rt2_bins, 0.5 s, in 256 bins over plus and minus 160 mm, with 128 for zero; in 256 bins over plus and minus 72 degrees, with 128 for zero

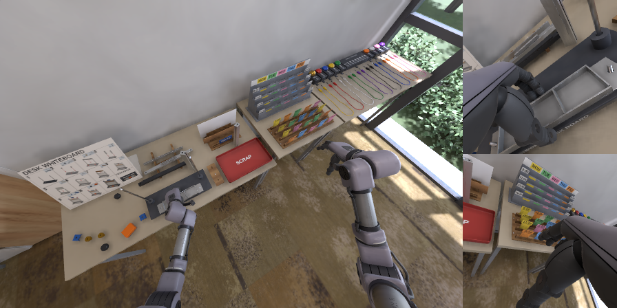R 500 -400 351, 0 0 -100, 100 0 0, 96, tips 15 -12 123, 26 105 124, 5 106 125, -16 106 122, -40 102 103. L 408 297 33, 4 4 -100, -87 -50 -6, 61, tips 14 -9 124, 24 -85 126, 5 -86 126, -12 -42 57, -28 -40 52. Base. Head 0 63. Camera 223 0 950, 45 0 -89, 0 -100 0

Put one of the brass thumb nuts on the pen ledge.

0 128 128 128 128 128 128 0 128 128 128 128 128 128 128 128 128 128 128 128 128 128 128 124 132 143 128 128 130 91 128 125 128 128 130 128 128 132 128 128 129 133 128 129 132 128 128 128 128 128
